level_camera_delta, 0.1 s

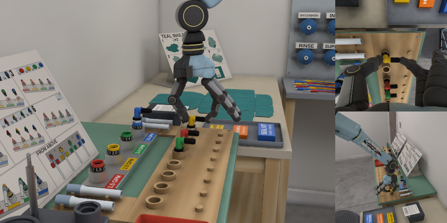R 82 318 1068, 7 100 -2, 96 -7 -27, 43, tips 0 -34 176, 30 112 167, 0 32 178, -30 116 164. Camera 375, 0 28 96, 100 0 0

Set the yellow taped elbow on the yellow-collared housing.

R500479500500500500485t500512496i500495503m500483495r500492506
